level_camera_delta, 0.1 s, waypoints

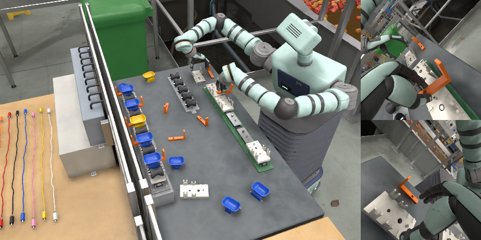R 85 979 1479, 0 100 0, 97 0 26, 69, tips 13 -2 104, 17 80 105, 3 80 105. L 187 972 1256, 0 100 -1, 33 -1 -94, 9, tips 13 -30 104, 18 -51 105, 4 -51 105. Base. Camera 1904, -1 68 73, 100 2 0

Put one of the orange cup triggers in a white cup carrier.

R500500499500500500501t500500500i500500500m500500500 L501515500500500500491t502482493i499512496m500505498 B500499500
